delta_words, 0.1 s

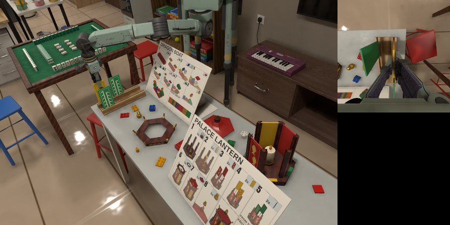R -462 743 1149, 0 100 0, -55 0 83, 3. Base. Camera 891, -7 65 76, 99 11 0

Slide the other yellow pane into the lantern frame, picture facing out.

R up 39 tipaway 0 close 3 B500500500
